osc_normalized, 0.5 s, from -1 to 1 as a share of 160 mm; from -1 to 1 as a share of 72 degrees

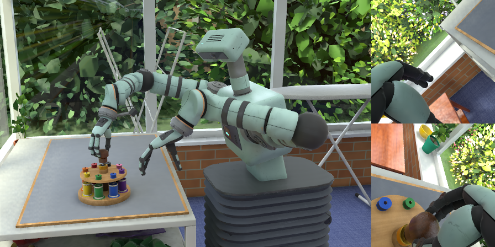R 594 35 164, -1 -2 -100, 71 71 -2, 31, tips 13 16 104, 20 61 106, 5 60 105. L 452 360 212, 0 0 -100, -100 0 0, 81, tips 13 10 103, 18 -89 104, 3 -90 105. Base. Camera 651 1472 634, -22 -94 -25, -97 23 0

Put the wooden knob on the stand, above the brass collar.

[0.001, -0.001, -0.045, 0.000, -0.001, -0.003, 0.58, -0.002, -0.007, 0.000, 0.000, 0.000, 0.000, 0.000, 0.000, 0.000, 0.000, 0.000, 0.000, 0.000, 0.000, 0.000, -1.00, 0.000, 0.000, 0.000, 0.000, 0.000, 0.000, 0.000, 0.000, 0.000, 0.000, 0.000, 0.000]
